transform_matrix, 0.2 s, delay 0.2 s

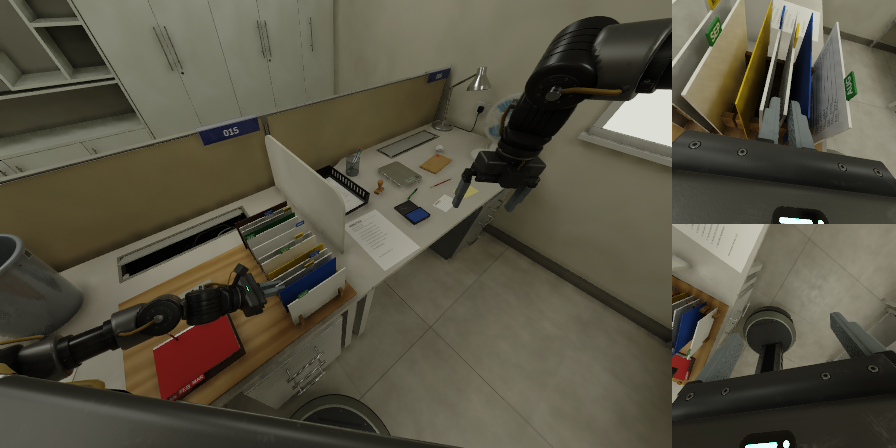R 568 -285 428, 0 0 -100, 0 -100 0, 110. L 442 225 147, 60 -60 -53, -71 -70 -1, 12. Base. Camera 130 10 776, 69 8 -72, 12 -99 0
right matrix: 1.000 0.000 -0.001 0.568 0.000 -1.000 0.000 -0.285 -0.001 0.000 -1.000 0.428; gripper: 0.110
left matrix: 0.369 -0.714 0.595 0.442 -0.382 -0.700 -0.603 0.225 0.847 -0.005 -0.531 0.147; gripper: 0.012
base: 0.000 0.000 0.000

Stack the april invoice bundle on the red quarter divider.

left matrix: 0.369 -0.714 0.595 0.441 -0.382 -0.700 -0.603 0.226 0.848 -0.005 -0.531 0.148; gripper: 0.000
